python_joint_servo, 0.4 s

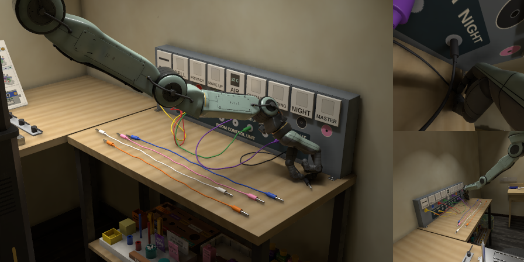R joints 19 47 29 -41 -50 27, 744 -349 803, -25 -36 -90, 82 -57 0, 0, tips 22 45 129, 25 66 131, 8 52 89, -14 49 80. Torso joints 666. Camera -502 -1263 1620, 60 70 -39, 76 -66 0
arm.servo_j([0.331, 0.822, 0.514, -0.712, -0.880, 0.464])
arm.gripper.move(0.000)
arm.move_thumb(0.022, 0.045, 0.129)
arm.move_index(0.025, 0.066, 0.131)
arm.move_middle(0.008, 0.052, 0.089)
arm.move_ring(-0.014, 0.049, 0.080)
torso.move(0.666)

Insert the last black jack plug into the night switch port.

arm.servo_j([0.332, 0.804, 0.556, -0.698, -0.903, 0.440])
arm.move_thumb(0.023, 0.055, 0.123)
arm.move_index(0.027, 0.057, 0.125)
arm.move_middle(0.008, 0.053, 0.083)
arm.move_ring(-0.014, 0.049, 0.074)
